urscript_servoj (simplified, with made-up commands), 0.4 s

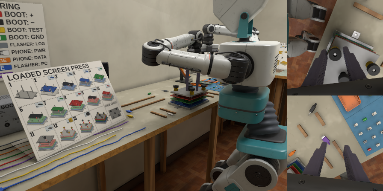R joints 146 67 -123 122 117 -96 101, 341 -303 147, 0 0 -100, -78 -63 0, 40. L joints 99 22 -75 124 -73 100 -143, 285 49 107, 0 0 -100, 92 38 0, 38. Torso joints 283. Base. Camera -136 1072 390, 56 -78 -28, -82 -58 -1
right: servoj([2.5466, 1.1651, -2.1554, 2.1242, 2.0365, -1.6768, 1.7627])
right: rq_move(174)
left: servoj([1.7224, 0.3775, -1.3112, 2.1613, -1.2736, 1.7513, -2.4927])
left: rq_move(179)
set_torso([0.283])
set_base([0.000, 0.000, 0.0000])

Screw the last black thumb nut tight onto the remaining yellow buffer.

right: servoj([2.5470, 1.1647, -2.1549, 2.1232, 2.0376, -1.6776, 1.7625])
left: servoj([1.8199, 0.3970, -1.4030, 2.1598, -1.2302, 1.6600, -1.5616])
set_base([0.000, 0.000, -0.0005])
